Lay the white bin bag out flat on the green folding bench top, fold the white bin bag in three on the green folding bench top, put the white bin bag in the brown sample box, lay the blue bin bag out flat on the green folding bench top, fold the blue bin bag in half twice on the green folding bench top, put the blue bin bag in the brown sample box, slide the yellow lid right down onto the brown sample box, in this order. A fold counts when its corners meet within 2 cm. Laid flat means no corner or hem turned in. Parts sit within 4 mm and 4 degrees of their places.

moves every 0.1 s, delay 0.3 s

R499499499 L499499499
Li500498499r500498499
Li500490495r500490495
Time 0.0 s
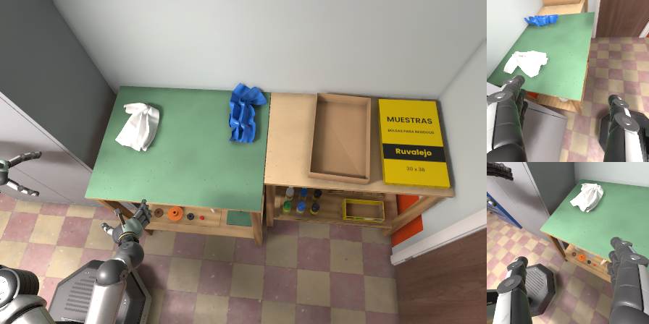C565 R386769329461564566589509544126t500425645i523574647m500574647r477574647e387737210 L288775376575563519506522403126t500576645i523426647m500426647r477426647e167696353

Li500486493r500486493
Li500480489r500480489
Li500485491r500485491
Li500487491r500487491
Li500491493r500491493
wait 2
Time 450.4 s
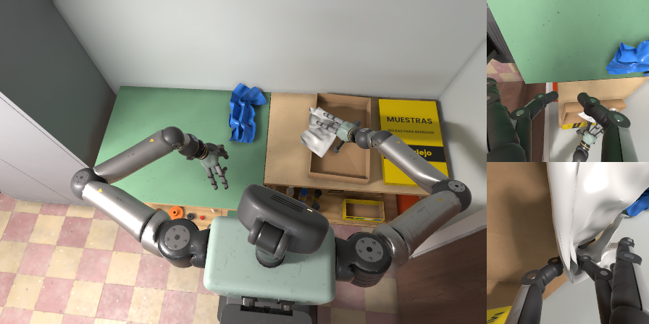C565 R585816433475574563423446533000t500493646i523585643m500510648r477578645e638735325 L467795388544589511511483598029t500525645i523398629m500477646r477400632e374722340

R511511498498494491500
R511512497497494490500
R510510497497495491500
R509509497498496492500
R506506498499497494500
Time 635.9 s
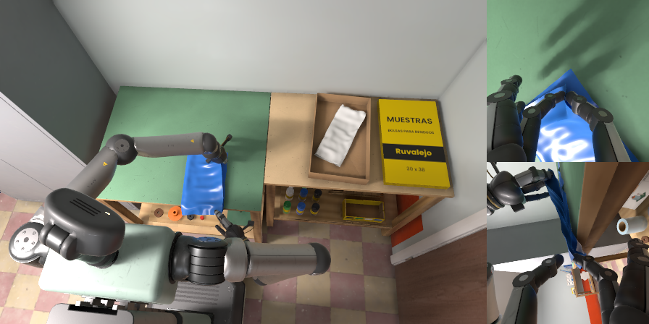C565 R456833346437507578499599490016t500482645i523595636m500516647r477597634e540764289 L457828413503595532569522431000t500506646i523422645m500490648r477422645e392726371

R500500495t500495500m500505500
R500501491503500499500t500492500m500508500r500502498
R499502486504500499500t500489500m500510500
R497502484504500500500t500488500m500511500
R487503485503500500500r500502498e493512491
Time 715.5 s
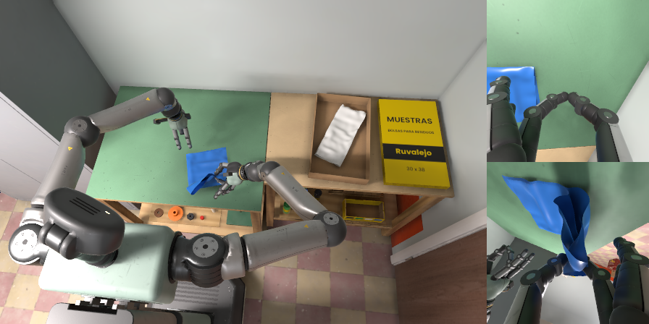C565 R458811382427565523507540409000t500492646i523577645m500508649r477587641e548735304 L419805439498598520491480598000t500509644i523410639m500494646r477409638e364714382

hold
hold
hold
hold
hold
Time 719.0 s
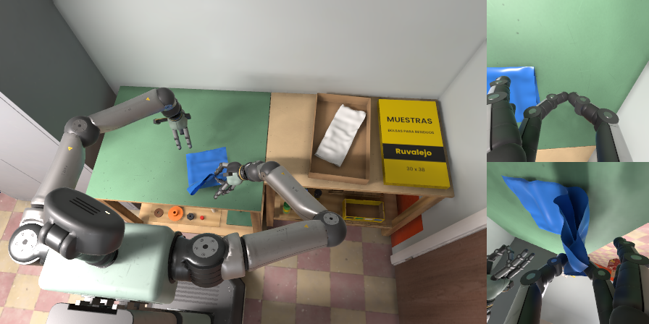C565 R458811382427565523507540409000t500492646i523577645m500508649r477587641e548735304 L419805439498598520491480598000t500509644i523410639m500494646r477409638e364714382

hold
R499499500 L500501495501500500500
R499499500500499500500 L502504491
R499498500499499500500 L504508484501499500500
R500497501498499500500 L507512479
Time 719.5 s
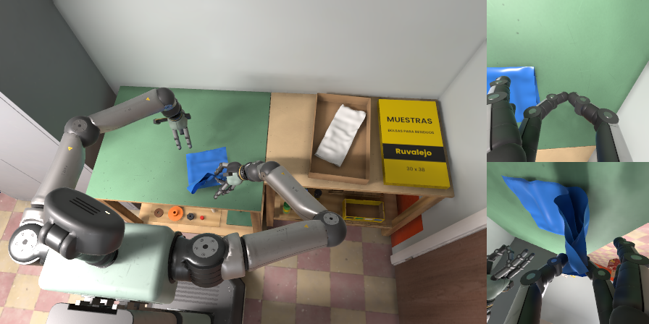C565 R458811382427565523507540409000t500492646i523577645m500508649r477587641e548735304 L419805439498598520491480598000t500509644i523410639m500494646r477409638e364714382

R500496501498499499500 L509516474501499500500
R501496501497498499500 L510518471501498500500
R501496501 L509518471501498500500m500504499
R501497501498499500500 L509517473501499500500
R500497500498499500500 L507518477501499500500
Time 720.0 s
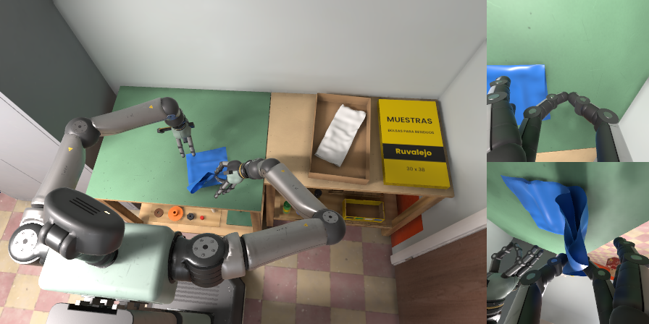C565 R458810382427565520509538408000t500492646i523577645m500508649r477587641e548734306 L423811430498598522490478597000t500509644i523410639m500494646r477409638e363717382

L505517482
R499499500 L502516488
L500515491
R499498500499500500500 L499514493
R499497501498500500500 L500513494
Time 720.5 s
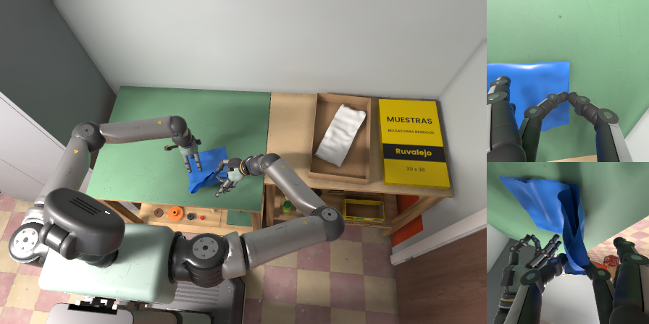C565 R459809383427566516511535407000t500492646i523577645m500508649r477587641e547734308 L428821417497597523488476596000t500509644i523410639m500494646r477409638e365723382

R498495503496500499500 L500509496
R498492506494499499500 L499506497
R498488509493500499500 L499503498
R497487511491500499500 Lt500494498m500509496
R497488511491500499500 Lt500492497i500503501m500513494r500504503
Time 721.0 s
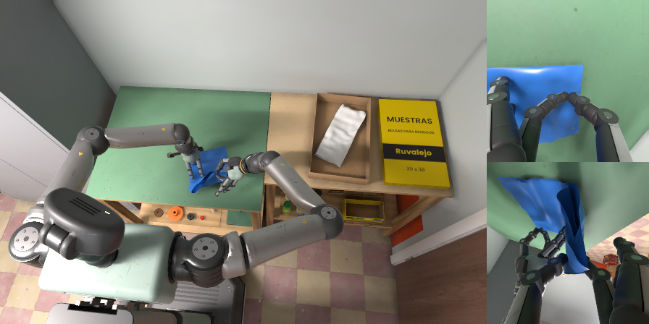C565 R459808384427567514511531406000t500492646i523577645m500508649r477587641e546734310 L428829414497597523488476596000t500509644i523410639m500494646r477409638e367728381

R497490512491500499500 Lt500491497i500505503r500507504
R497494513492500499500 Li500506504r500507504
R497498515493500499500 Li500507504r500506503
R497501516494500499500 Lm500513494r500506503
R497502516494500499500 Lt500492497i500504502r500506503
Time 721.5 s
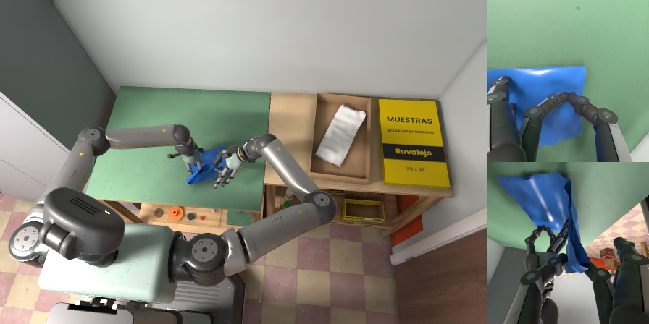C565 R458802390428569503512516402000t500492646i523577645m500509649r477587641e542733321 L428830413497597523488476596000t500508644i523412640m500495646r477412640e367729381

R497503515495500499500 Li500504502
R497502512496500499500 Li500504502r500504502
R498501508497500499500
R499500505498500499500
R499500502 L498497500i500503501
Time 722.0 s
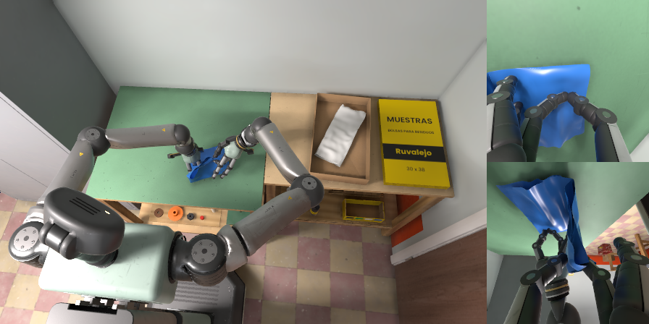C565 R457803398429570495512504401000t500492646i523577645m500509649r477587641e535733334 L429830413497597523488477597000t500507644i523417643m500495646r477419644e367729381

L499494501
L500490506502500500500i500502501
L502488512502500500500
L504488523503500500500
L506490532504500500500
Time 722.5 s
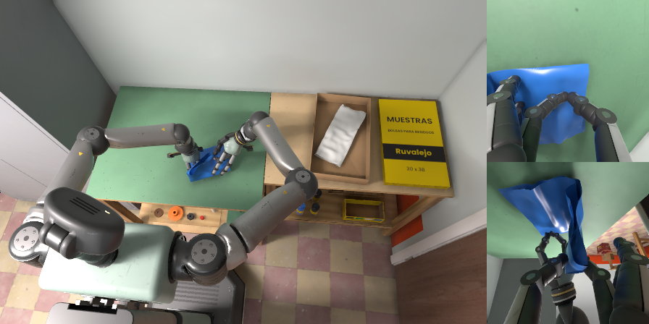C565 R457804402430571491512500401000t500492646i523577645m500509649r477587641e532732338 L428829414497597523488477597000t500507644i523422645m500495646r477422645e366728381

L506492537505500500500
L506494537505500501500t500497499i500501500m500506498r500501500
R499500500 L505497533504500500500t500498499i500495498m500505498r500496498
R498501502499500500500 L504502526504500500500i500492496m500505498r500492496
R498503504 L502507517t500498499i500490495r500490495
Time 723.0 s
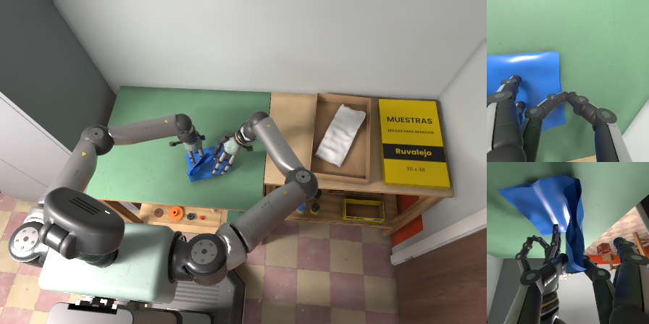C565 R457804402430571492512500401000t500492646i523577645m500509649r477587641e532732338 L431824426496596528488472595000t500507644i523422645m500495646r477422645e372726380

R497504506498500500500 L501510509i500492496m500505498r500492496
R498506509497500500500 L499508504i500495497r500494497
R497508511497500500500 L499505501i500497498
R497511512497500499500 L498503499t500496498i500496497m500507497r500498498
R497512513496500499500 Lt500493496i500499499m500512494r500501500
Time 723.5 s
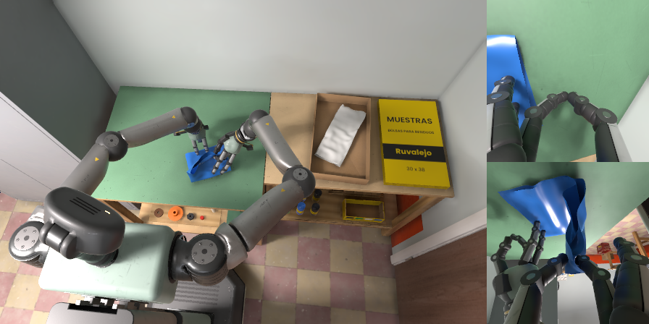C565 R457805403430571491512499401000t500492646i523577645m500509649r477587641e529733340 L433826441495594533488467593000t500508645i523414641m500494647r477415641e382730376

R497512512496500499500 Lt500492496i500503502m500513493r500504502
R497513510497500499500 Li500506504m500513493r500507504
R498514509497500499500 Li500507504r500507504
R498515508497501500500 Lt500492497i500505503m500513494r500507504
R498515508497501500500 L499499499i500504502r500506503
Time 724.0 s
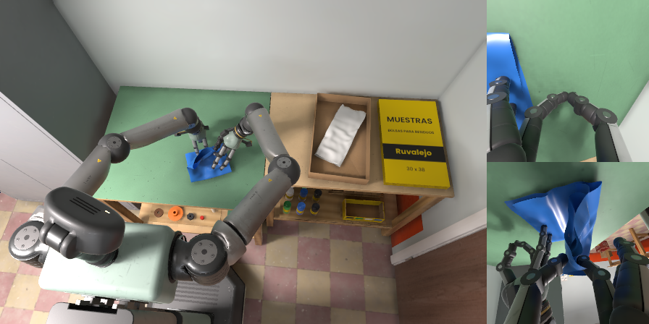C565 R456812411431570485512491401000t500492646i523577645m500509649r477587641e518733350 L433828442496594534488466593000t500507644i523410639m500495646r477411639e383731375

R498515507498500499500 Li500504502
R497512506499500499500
R498512504499500499500 Li500503501r500502501
R498513503498500500500 Li500503501
R498512503 Li500503501
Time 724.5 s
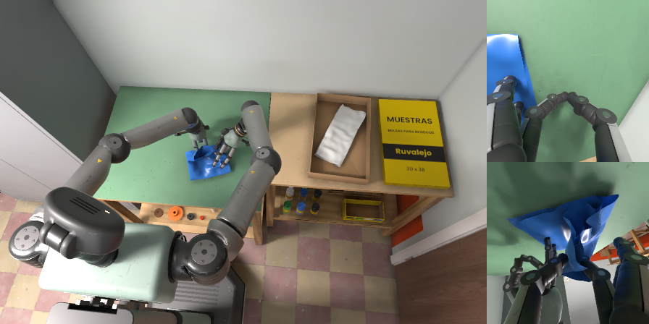C565 R455821416431570481512485402000t500492646i523577645m500509649r477587641e504736359 L434828442496594533488466593000t500507644i523417643m500495647r477420644e383731375

R498511502 Li500503501
R498509501500500499500
R498506500
R499503499
hold
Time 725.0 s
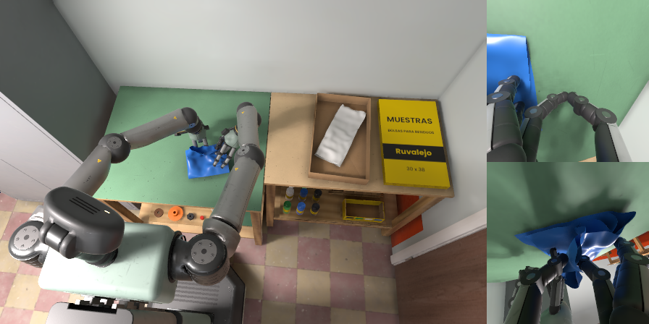C565 R455828419431569479512483402000t500492646i523577645m500509649r477587641e493740363 L433828442496594533488466593000t500507644i523421644m500495647r477422645e383731375

R499499498
hold
hold
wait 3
R498498496
hold
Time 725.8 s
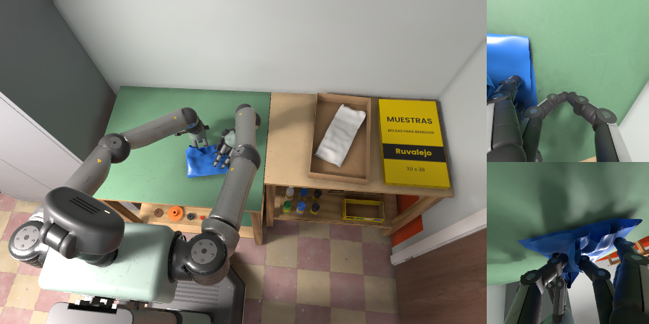C565 R455830420431570479512483402000t500492646i523577645m500509649r477587641e490741364 L433828442496594533488466593000t500507644i523422645m500495647r477422645e383731375

hold
hold
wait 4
R499496496
R499491494501501500500
R499484492502501500500
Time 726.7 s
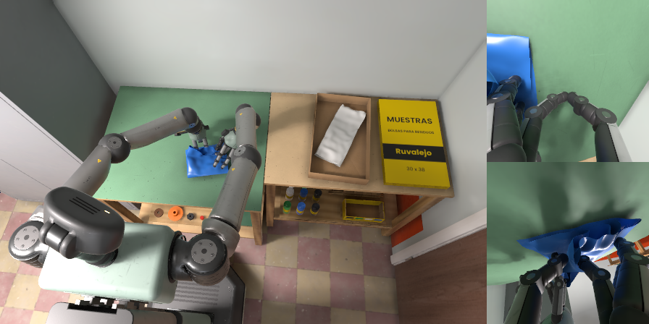C565 R455830420431570479512483402000t500492646i523577645m500509649r477587641e491741364 L433828442496594533488466593000t500507644i523422645m500495647r477422645e383731375

R499478489503500500500
R499474487504500501500
R499473485504500501500
R500473482504500500500
R500474480505500500500
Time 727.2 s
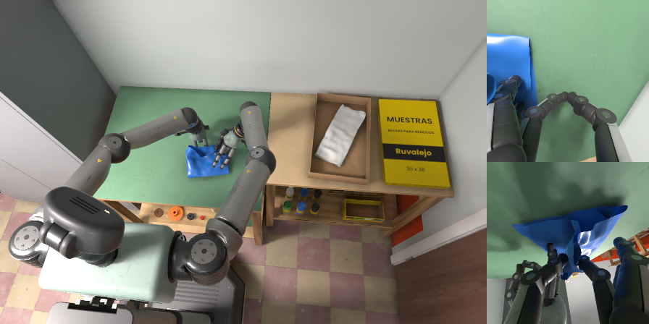C565 R455822417431570483511487402000t500492646i523577645m500509649r477587641e502738360 L434828442496594533488467593000t500507644i523422645m500495647r477422645e383731375

R500476478505500501500
R500478478505500501500
R500480480505499501500
R500482483505499501500
R500485486505500501500
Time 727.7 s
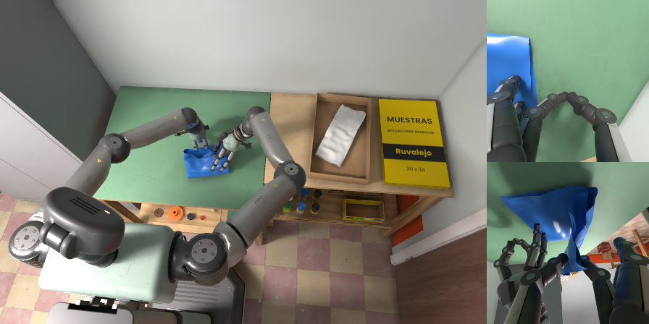C565 R455809407430571490511496401000t500492646i523577645m500509649r477587641e524736345 L433828442496594533488466593000t500507644i523422645m500495647r477422645e383731375

R500488489504500501500
R500490492503500501500
R499493495
R498496497501500500500
R499498500
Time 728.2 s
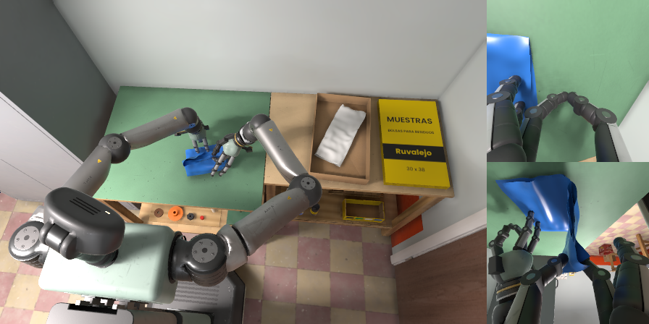C565 R456801400429571495511505401000t500492646i523577645m500509649r477587641e534734334 L433828442496594533488466593000t500507644i523422645m500495647r477422645e383731375

R499499501
R499499502
R498501504
R498502507499500500500
R497504510498500500500
